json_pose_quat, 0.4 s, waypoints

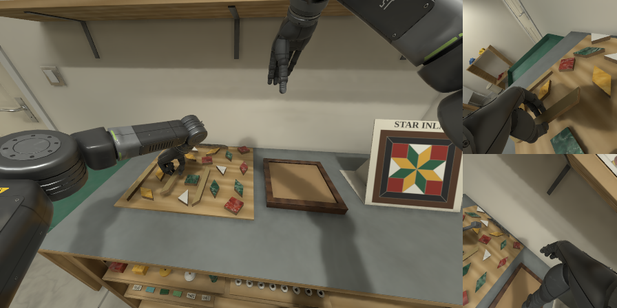R 600 -117 1228, 0 0 -100, 100 0 0, 96, tips 15 -12 123, 21 106 124, 4 106 125, -13 107 122, -28 104 102. L 622 221 904, 0 0 -100, -17 -98 0, 16, tips 15 -31 124, 24 -62 125, 6 -62 125, -10 -40 60, -21 -40 54. Base. Head 0 26. Camera 159 1 1301, 83 0 -56, 1 -100 0
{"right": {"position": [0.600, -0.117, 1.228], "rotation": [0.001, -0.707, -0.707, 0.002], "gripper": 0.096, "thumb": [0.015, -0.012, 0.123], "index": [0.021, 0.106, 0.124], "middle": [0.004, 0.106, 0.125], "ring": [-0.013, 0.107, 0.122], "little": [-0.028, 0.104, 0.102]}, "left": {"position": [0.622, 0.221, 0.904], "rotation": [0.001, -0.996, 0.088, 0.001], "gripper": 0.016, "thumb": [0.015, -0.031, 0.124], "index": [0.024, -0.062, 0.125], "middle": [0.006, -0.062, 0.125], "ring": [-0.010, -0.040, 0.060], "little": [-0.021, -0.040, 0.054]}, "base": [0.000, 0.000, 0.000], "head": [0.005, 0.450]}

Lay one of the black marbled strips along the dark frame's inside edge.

{"right": {"rotation": [0.001, -0.707, -0.707, 0.001]}, "left": {"position": [0.641, 0.201, 0.918], "rotation": [0.003, -0.977, 0.212, 0.004], "gripper": 0.001, "thumb": [0.017, -0.050, 0.118], "index": [0.023, -0.054, 0.123], "middle": [0.006, -0.052, 0.121], "ring": [-0.010, -0.041, 0.057], "little": [-0.021, -0.041, 0.052]}}
